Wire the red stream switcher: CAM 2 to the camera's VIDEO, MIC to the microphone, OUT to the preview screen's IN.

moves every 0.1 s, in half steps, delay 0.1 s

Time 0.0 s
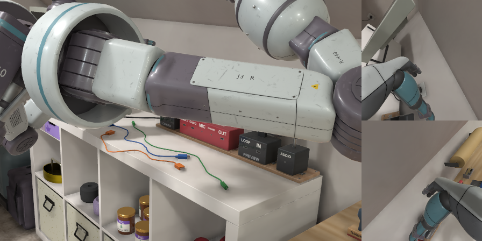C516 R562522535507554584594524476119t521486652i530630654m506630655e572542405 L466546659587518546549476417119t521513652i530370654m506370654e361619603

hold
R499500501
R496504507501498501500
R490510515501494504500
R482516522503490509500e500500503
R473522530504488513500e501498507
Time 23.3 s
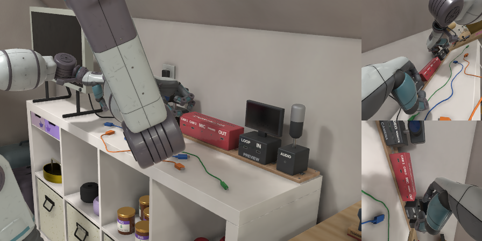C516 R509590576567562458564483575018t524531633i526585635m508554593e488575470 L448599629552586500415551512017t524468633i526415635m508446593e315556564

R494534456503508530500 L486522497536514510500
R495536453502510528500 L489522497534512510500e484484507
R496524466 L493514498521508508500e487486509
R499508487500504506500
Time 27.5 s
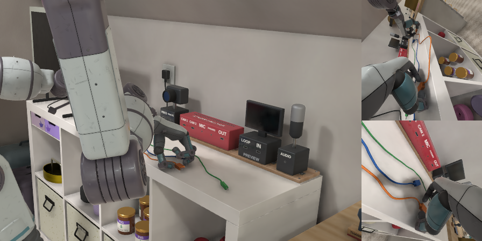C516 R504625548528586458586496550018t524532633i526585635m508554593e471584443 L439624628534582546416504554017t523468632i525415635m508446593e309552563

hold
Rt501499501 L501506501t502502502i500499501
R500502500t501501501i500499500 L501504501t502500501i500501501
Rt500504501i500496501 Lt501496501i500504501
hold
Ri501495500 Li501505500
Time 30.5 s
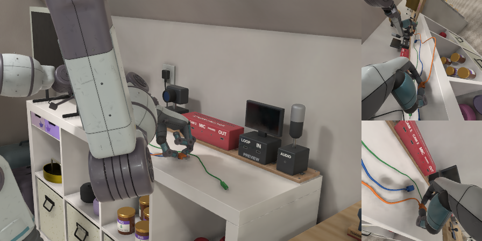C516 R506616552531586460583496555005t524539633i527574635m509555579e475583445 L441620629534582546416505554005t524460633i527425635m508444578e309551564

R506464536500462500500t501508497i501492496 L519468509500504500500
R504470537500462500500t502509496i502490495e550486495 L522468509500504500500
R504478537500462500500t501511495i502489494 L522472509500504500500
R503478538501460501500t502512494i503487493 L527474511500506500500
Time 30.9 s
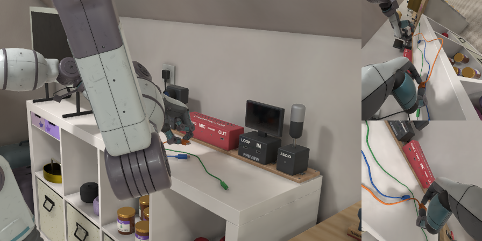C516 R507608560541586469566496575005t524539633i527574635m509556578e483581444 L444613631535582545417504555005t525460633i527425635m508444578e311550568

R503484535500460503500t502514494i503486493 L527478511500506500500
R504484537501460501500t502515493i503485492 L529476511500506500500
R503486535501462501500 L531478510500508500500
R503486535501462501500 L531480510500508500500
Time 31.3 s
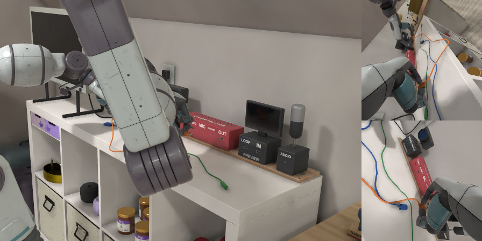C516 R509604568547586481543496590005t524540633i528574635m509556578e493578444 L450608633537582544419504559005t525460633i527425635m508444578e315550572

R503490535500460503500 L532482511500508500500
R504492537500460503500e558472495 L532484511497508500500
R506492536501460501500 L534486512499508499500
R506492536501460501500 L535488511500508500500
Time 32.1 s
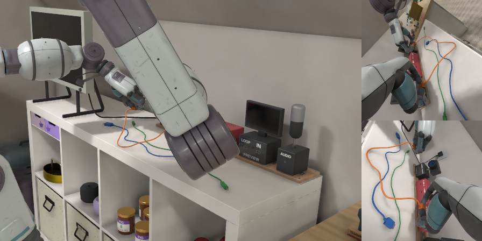C516 R510600583550586506493497600005t524540633i528574635m508556578e514567444 L463602637542582540426505567005t525460633i527426635m508444578e329551580

R509498536501460501500 L538492514500508500500
R510498534501460501500 L535496514500508500500
R510500534500460503500 L535498514500508500500
R513500534500462503500 L533498515500508500500
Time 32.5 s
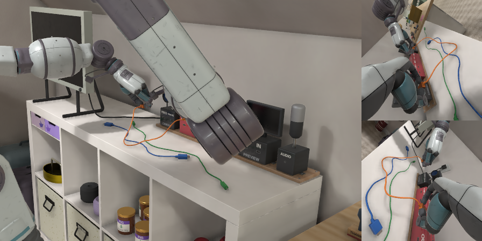C516 R511599592546586522463496593005t524540633i528574635m508556578e524559446 L472600640544582537431505572005t525460633i527426635m508444578e337552584

R515502530500466503500 L531500518500506500500
R515504525500470503500 L526502514499506501500
R515502519500478503500 L518502511
R514502515500486503500 L512500508500502500500
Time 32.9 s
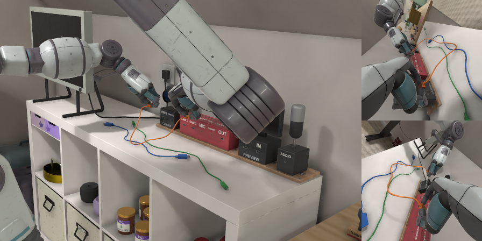C516 R514599598539586532442497581005t524540633i528574635m509556578e534549451 L478601643546582534434505575005t525460633i527426635m508444578e346552587

R508502509t502513495i502487493 L504504504
R503502503t502509497i501491495
Rt501506498i500493497m500500499
L500498500
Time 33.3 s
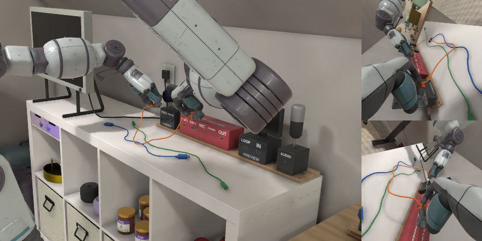C516 R515599600536587534437496577005t524540633i528574635m509556578e537546453 L479601644546582533435505576005t525460633i527426635m508444578e348552587

R500500500500498500500
Rm500500501
hold
R499502501 L500502500
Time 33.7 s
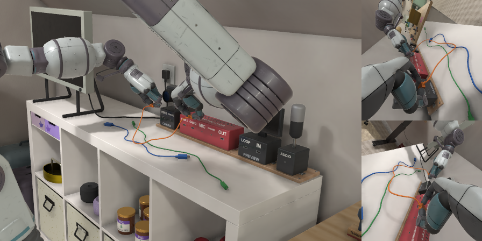C516 R515599600536587534436496577006t525539633i527574635m509556577e537546453 L479601644546582534435505576005t525460633i527426635m508444578e348552587

R494510505 L501508499
R490520512 L503518497
R485530519 L504528496
R484536523 L506534497499500501500
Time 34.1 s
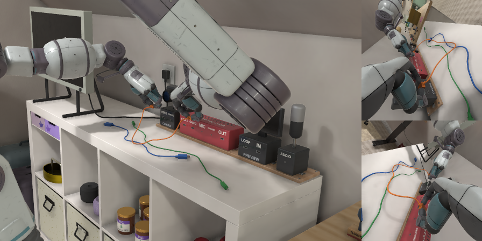C516 R514601602536587534436496577006t525539633i527574635m508556579e536547454 L480602644546582534435505576005t525460633i527426635m508444578e349552587

R482540525 L506536497t499494498
R482542525503502500500 L507534496499500501500
R486536524 L509530497496500501500
R489530518t501507497i501493496 L508524500496502501500
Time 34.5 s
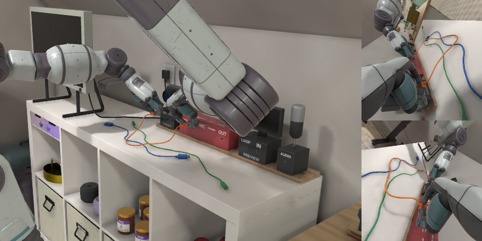C516 R511609607536587534437496577006t525539633i527574635m508556579e531550459 L481609644546583533435506576005t524460633i527425635m508444578e351554585

R502516517t501506497 L508514506497502503500
R505510514 L508508506497500503500
R507502510503500500500 L508502506
R505500506i501494497 L507502504
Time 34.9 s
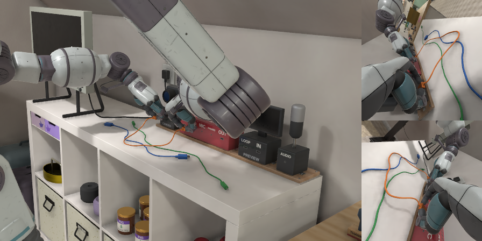C516 R510613610536587535437495577006t525539633i527574635m508556579e529552462 L482613644545584530436507576005t523460633i527425635m508444578e355555586

R506500503 L506500503
R506500503 L504498504
R507502504 L505498506
R507502504 L505500506
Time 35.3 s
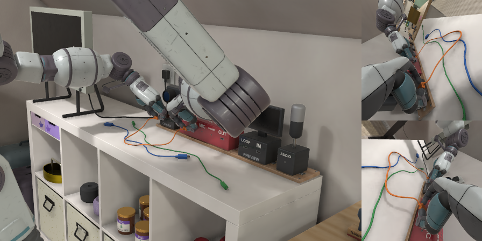C516 R511613611536586536437494577006t525539633i527574635m508556579e529552463 L484613645544584530435507576005t523460633i527425635m508444578e357555586

Rt500507498i501493497 L505500506t501494498i501508496
R506500503t500509497i502492496 Lt501492497i502509495
Rt500511496i502490495 Lt501490497i502511495
Rt500512495i502489494 Lt501489496i502512494
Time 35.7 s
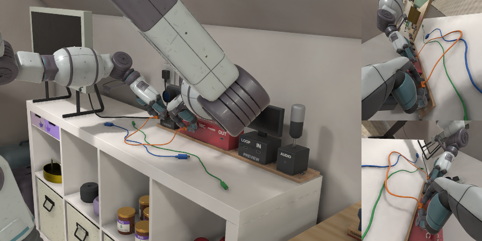C516 R512613612536586536437494577006t525539633i527574635m508556579e529551463 L484613645545584530435507576005t524460633i527426635m508444578e358555587

Rt501514494i502487493 Lt501487495i503513493
Rt501515494i503486493 Lt501486494i503515492
hold
R500502500499498501500 Lt501487495i502514493
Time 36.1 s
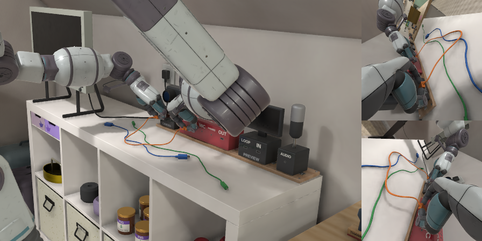C516 R512613612536586536437494577006t525539633i527573635m508556579e529551463 L484613646545584530435507576005t525460633i528426635m508444578e358554587

R493502496496496501500i501486492 Lt501486494i502515492
R494502497494496503500t501513495i500487493 Lt501485494
R497502500497496503500t501509497i499491495m500500499
Rt501506498i500494497 Li503516492
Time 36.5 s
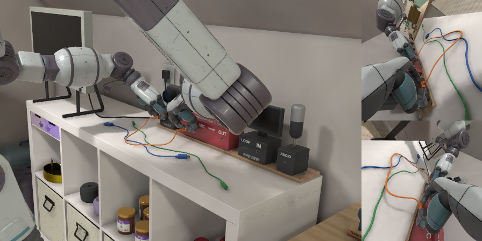C516 R511613611535587535436495576005t524539633i529574635m508556579e530550464 L485613646544584530436507576005t524460633i527426635m508444578e358555587

R501502501
R504500504499500501500
R505500506m500500501
R505500506
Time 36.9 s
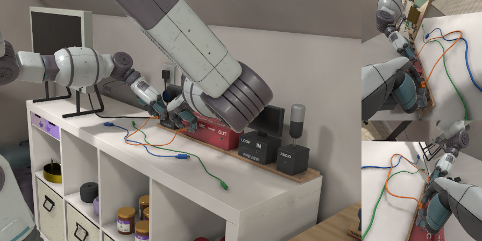C516 R511613612533588535435495576006t525539633i528574635m509556578e531550465 L485613646544584530436507576005t524460633i527426635m508444578e358555587

R507502504i500493496
R507500504t501508497i501491496
Rt500510496i501490495
Rt500512495i502488494
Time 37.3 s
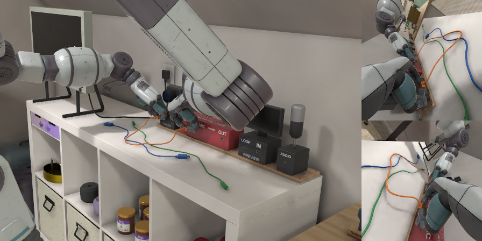C516 R512613612533588535435495575006t525539633i527574635m508556579e531549465 L485613646545584530436507576005t524460633i527426636m508444578e358555587

Rt500513494i502487493
Rt501515494i503486493
Rt500515494
R504502502
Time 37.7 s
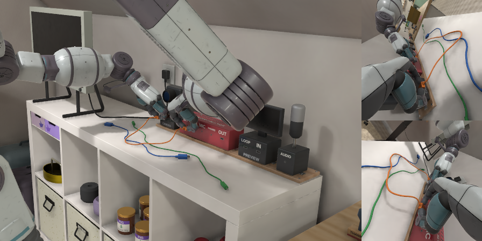C516 R512613612533588535434495575006t526539633i527574635m508556579e531549465 L485613646545584530436507576005t524460633i527426636m508444578e358555587

R501502499502502496500i502485492
R496502496503502492500
R495502494503502489500
R496500496503502489500t501511495i502488494
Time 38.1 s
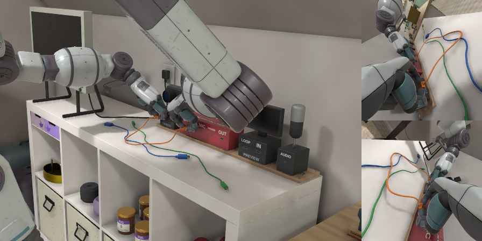C516 R512613612535587535435495576005t525539633i527574635m508556579e530550464 L485613646545584530436507576005t524460633i527426636m508444578e358555587

R496498498505502490500t501506497i502492496m500500499e495508494
R500500500502502493500t501506498i502493497
R503500500502502496500
R503500503
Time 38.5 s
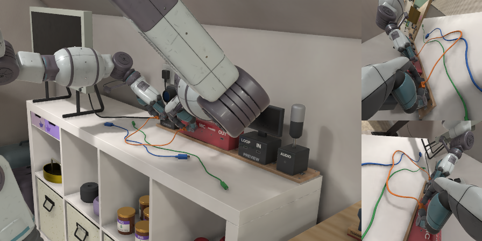C516 R511613611542583537436499577006t525539633i527574635m508556578e529552463 L485613646545584530436507576005t524460633i527426636m508444578e358555587

R503502503
R504500504
R507500504
R508500506t500508497i500492496m500500501
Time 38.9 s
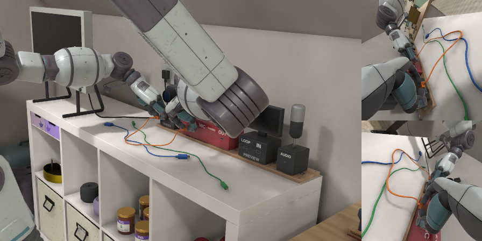C516 R512613612542583537436498577006t525539633i528574635m509556578e528552463 L485613646545584530436507576005t524460633i527426636m508444578e358555587

Rt500509496i501490495
Rt500511495i501489494
Rt500513495i502488494
Rt500514494i502486493
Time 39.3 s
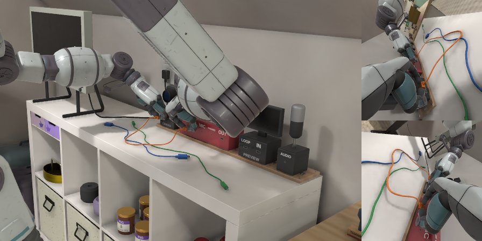C516 R512613612542583537436498577006t525539633i527574635m508556579e529552464 L485613646545584530436507576005t524460633i527426636m508444578e358555587

Rt501515494
Ri503486492
hold
R503502500
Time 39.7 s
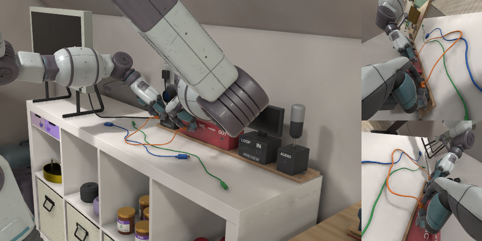C516 R512613612542583537436498577006t525539633i527574635m508556579e529552464 L485613646545584530436507576005t524460633i527426636m508444578e358555587

R499502496500498503500
R496502496501498504500
R499502499501498504500t500513494i502487493
Rt500509496i501491495m500500499
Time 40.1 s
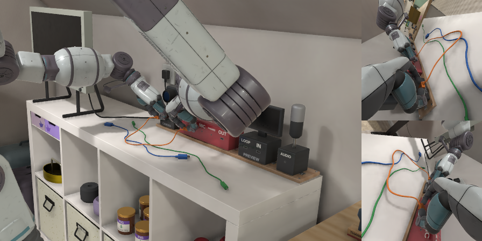C516 R512613611541583538435497576006t525539633i527574635m508556579e529552463 L485613646544584530436507576005t524460633i527426636m508444578e358555587

R503500503t500506498i501494497
R503500503
R505500506
R507500504m500500501
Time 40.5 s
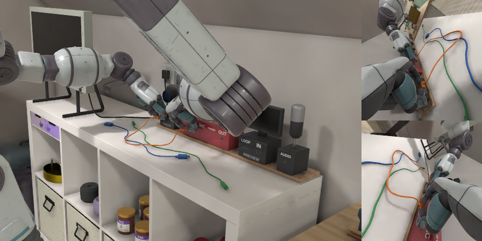C516 R512613612540583538435497576006t524539633i527574635m509556578e529551463 L485613646545584530436507576005t524460633i527425636m508444578e358555587

R507500504
Rt500508497i501492496
R504500504t500510496i501491495
Rt500511496i501489495
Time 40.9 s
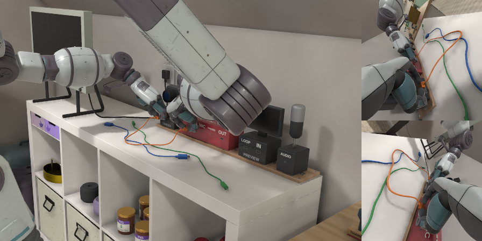C516 R512613612540584538435497576006t525539633i527574635m508556579e530551464 L485613646545584530435507576005t524460633i527425636m508444578e358555587

Rt501513495i502488494
Rt501514494i503486493
Rt501515493
Rt501516493i503485492 L501502501t502484493i504517490
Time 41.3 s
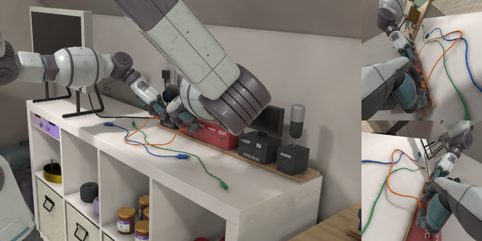C516 R512613612540584538435497576006t525539633i527574635m508556579e530551464 L485613646545584530436507576005t524460633i527426636m508444578e358555587

R507500504501500499500t501517492i502484491 L501504501t502483492i504518489
R508500506503500497500 L501506501i503518489
R511502509506500495500 L504506502501500499500
R514502509506500495500 L506504500504500496500
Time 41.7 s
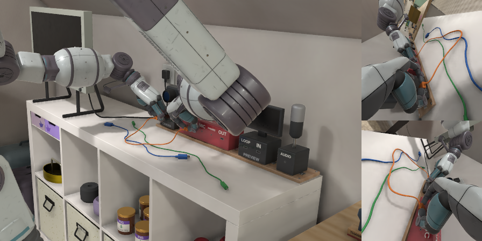C516 R513613613541583539435496576006t525539633i527574635m508556579e529551464 L485613646545584530435507576004t524460633i535427635m508444578e358555587

R515502510506500495500 L510504502504500493500
R515502510506500495500 L511504503504502493500t503482492
R515502510 L514502506507500493500
R519502512503500497500 L515502508507500493500
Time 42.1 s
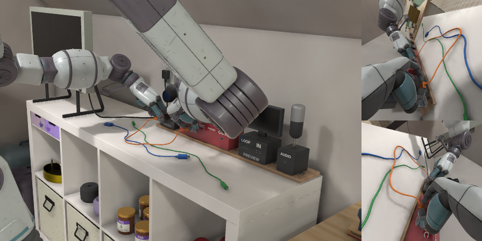C516 R514614613544579542435496576006t525539633i527573635m508556579e528552463 L485613647548581533436508576004t524460633i535427635m508444578e358556585

R521502513 L517504509
R523504516 L518504511503500497500
R526504516 L522506512
R528504518 L522506512t501481491i495515492
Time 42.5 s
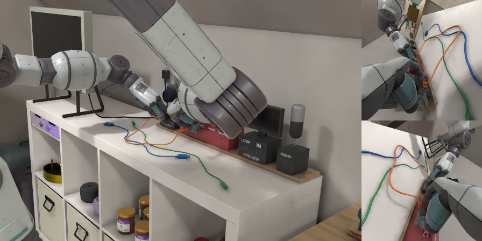C516 R514613614544579543434496575006t527539632i527573634m508556579e528553463 L486613647551579535436507576004t526460633i535427635m508444578e358557584

R526506516500502500500 L524506514
L523508516
R524506514 Lt500483492i500518490
hold
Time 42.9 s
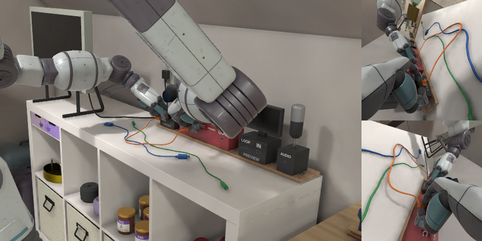C516 R515613614545579543435496576006t528539632i527573634m508556579e528553463 L487613648551579535435507576004t527459632i530425635m508444578e359557584

hold
L514508512i491515491
hold
hold
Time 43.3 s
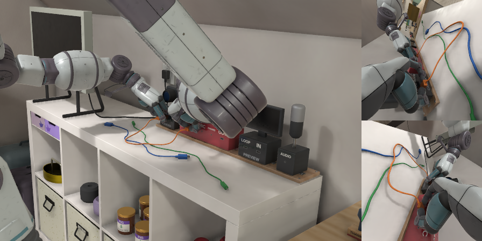C516 R515613614545579543435496576006t528539632i527573634m508556579e528552463 L487613648551579536435507576004t526460632i536426635m508444578e360557584

hold
R515504508 L510504507t501483493i498518491
R507504502 L503502503
R500502497 L500502500
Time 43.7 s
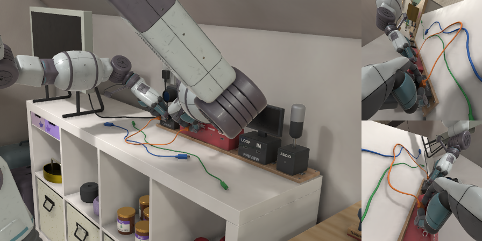C516 R515613614545579543435496576006t528539632i527573634m508556579e528553463 L487613648551578536435507576004t525459632i530425635m508444578e359557584

R495502494 L499500499
L499500499
hold
R499500499 Lt502485493i503515492
Rt501517492 Lt501489495i502511494m500500499
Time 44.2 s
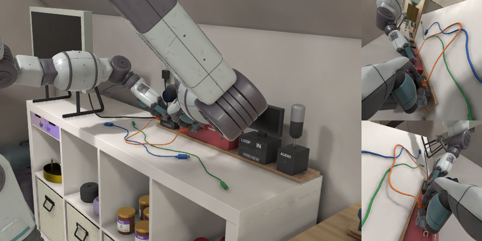C516 R514613614545579542435496576005t526539633i527574635m508556579e527553462 L487614647551579536435507576005t524460633i527426636m508444578e358557584

Lt502487494i503513493
L500498500t502485494i503515492m501500500
Lt503483492i504517490m500500501
Lt503482491i503518489
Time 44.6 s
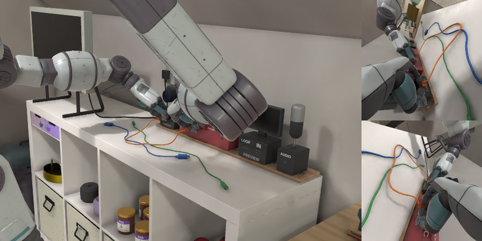C516 R514614614545579542435496576005t525539633i527574635m508556579e527553462 L487614647550579536435507576005t523460633i527426636m509444577e358557584

L499498499t503484493i502516491
Lt502482491i498516490
hold
Li500517490
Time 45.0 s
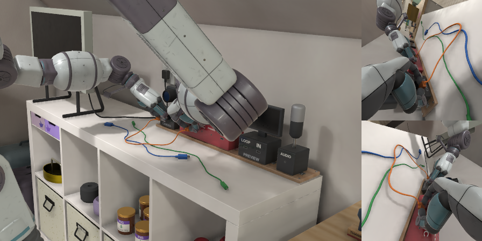C516 R514614613545579542435496576005t525539633i527574635m508556579e527553462 L486614647550579535435507576004t522460633i528426636m509444578e357557584

Lt505484493i504517491
Li503516491
Rt502517491 Lt504486494i502514492
Lt502488494i500512493m500500499
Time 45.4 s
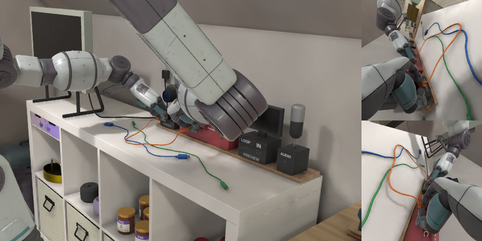C516 R514614613545579542435496576005t526539633i527574635m508556579e527553462 L486614647550579536435507576004t523460633i529426636m509444578e357557584

Lt503491496i502509495
Rt502513494i503487493 Lt502492497i501508496
Rt501505498i501495498 L500498500503500500500t500497499i500503499m500500501
R500498500t500499500i499500500 L501496501507500504500t499500500i499500500m500500501
Ri499501500 L503496503510500507500t500501500i500499500
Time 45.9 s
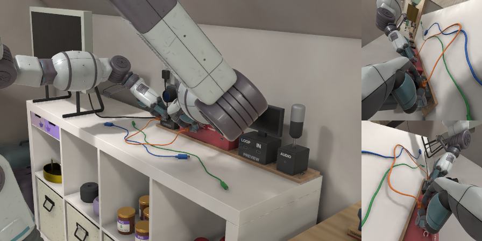C516 R514613614545579542435496576005t526539633i527574635m508556579e527553462 L486614647550578536436506576005t523460633i527426636m509444578e357557584

R501498501t499499500i500501500 L503496503510500507500t500501500i500499500
R501498501t499499500i500501500 L501500501505500506500t500501500i500499500
Rt500497500i500503500 Lt500504500i500497500
Rt499492501i499509499m500499504 Lt500507500i499492499m500501504
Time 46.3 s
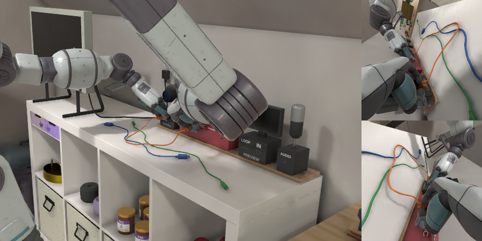C516 R514613614545579542435496576008t526538633i527576636m508556579e528553462 L487613647547578541435499576007t522461633i526424636m509444579e357556585

Rt499494500i499508499m500500507 Lt501506500i499491499m500502508
Rt498498500i499505500m500500507 Lt501503500i499495499m500502509
R497496497t499503499i500499500m500500508 L499496499499500499500t502498500i500501500m500501509
R490486490m500499506 L493492496496500496500m500500506
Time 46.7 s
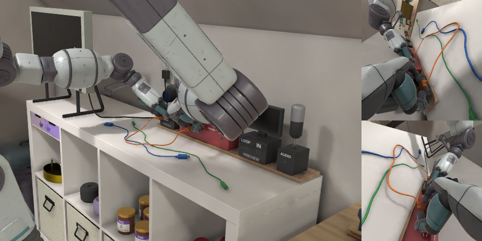C516 R514613614545579542435496576018t525531633i526584635m508555585e528553462 L487613648546579541435499576016t523468633i526416635m509446586e357556585

R485480484500504500500m500499506 L486488491492500494500m500499504
R484480477500510503500t500501500 L481484488489498494500t500499500m500499502
R484484471503520506500 L476480486489494494500
R490484469504528507500 L478478488490488498500m500500501
